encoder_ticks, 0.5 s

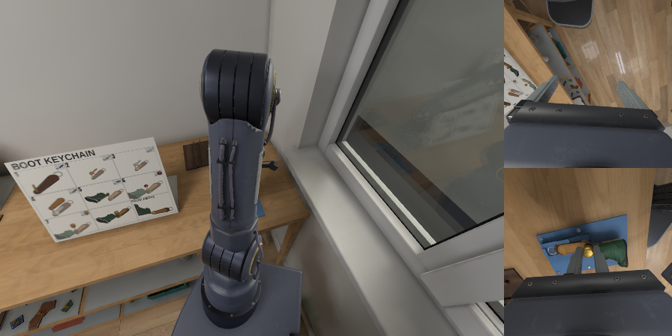R joints 103 0 19 130 -5 29 -102, 89 -471 64, 0 0 -100, -37 93 0, 20. L joints -18 10 6 66 -21 112 17, 391 213 452, 0 0 -100, 0 100 0, 110. Torso joints 511. Base. Head -77 51. Camera -12 -75 700, 14 -62 -77, -98 -22 0
3215,2052,2267,3532,1997,2379,890,20,1848,2157,2120,2800,1811,3317,2245,110,511,0,0,2048,1168,2624

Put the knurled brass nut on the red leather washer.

3174,2054,2228,3531,1988,2383,1631,14,1848,2157,2120,2799,1811,3318,2245,110,511,0,0,2048,1169,2624
